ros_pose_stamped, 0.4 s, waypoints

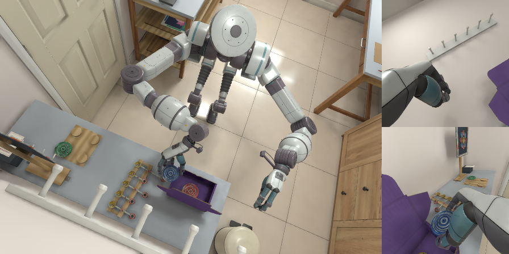R 911 -80 120, 62 17 -77, 26 -97 -1, 54, tips 20 8 154, 21 108 155, 9 55 79. L 963 319 291, 84 -22 -49, -47 13 -87, 0, tips 20 -50 153, 30 -65 155, 6 -64 154. Base. Camera 1173 -42 1285, -41 -1 -91, -29 95 12
right_pose: {position: {x: 0.9113, y: -0.0804, z: 0.1205}, orientation: {x: -0.932, y: -0.123, z: -0.337, w: 0.048}}
right_gripper: {position: 0.0535}
right_thumb: {thumb_x: 0.0202, thumb_y: 0.0079, thumb_z: 0.1536}
right_index: {index_x: 0.0214, index_y: 0.1082, index_z: 0.1548}
right_middle: {middle_x: 0.0088, middle_y: 0.0554, middle_z: 0.0792}
left_pose: {position: {x: 0.9627, y: 0.3187, z: 0.2913}, orientation: {x: -0.528, y: 0.683, z: -0.397, w: 0.311}}
left_gripper: {position: 0.0000}
left_thumb: {thumb_x: 0.0203, thumb_y: -0.0504, thumb_z: 0.1526}
left_index: {index_x: 0.0302, index_y: -0.0647, index_z: 0.1548}
left_middle: {middle_x: 0.0055, middle_y: -0.0639, middle_z: 0.1536}
base: {forward: 0.0000, left: 0.0000, turn_left: 0.000}

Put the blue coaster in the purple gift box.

right_pose: {position: {x: 0.9167, y: 0.0193, z: 0.1145}, orientation: {x: -0.940, y: -0.095, z: -0.327, w: 0.034}}
right_gripper: {position: 0.0385}
right_thumb: {thumb_x: 0.0212, thumb_y: 0.0169, thumb_z: 0.1536}
right_index: {index_x: 0.0215, index_y: 0.1009, index_z: 0.1549}
right_middle: {middle_x: 0.0088, middle_y: 0.0554, middle_z: 0.0791}
left_pose: {position: {x: 0.9625, y: 0.3186, z: 0.2912}, orientation: {x: -0.527, y: 0.684, z: -0.398, w: 0.310}}
left_thumb: {thumb_x: 0.0212, thumb_y: -0.0515, thumb_z: 0.1517}
left_index: {index_x: 0.0299, index_y: -0.0624, index_z: 0.1537}
left_middle: {middle_x: 0.0056, middle_y: -0.0632, middle_z: 0.1537}
base: {forward: 0.0001, left: 0.0000, turn_left: 0.000}
